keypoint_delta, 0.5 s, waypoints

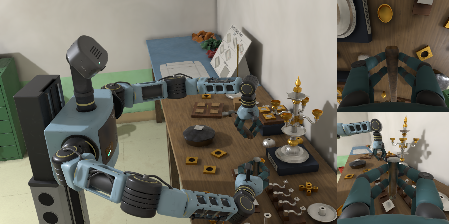R 238 783 1108, 39 4 92, 92 -3 -39, 14, tips 19 -14 131, 19 17 130, -19 16 130, -19 -15 130. L 280 861 1486, 1 100 5, -99 2 -14, 19, tips 18 16 130, 19 -19 130, -19 -17 131, -19 17 131. Base. Camera 967, -3 45 89, 100 6 0

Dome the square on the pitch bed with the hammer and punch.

R500499500513500495486501506t500528485i499458470m499457466r501542466 L499545504512500504483501500t500470483i500547462m500546464r500451458
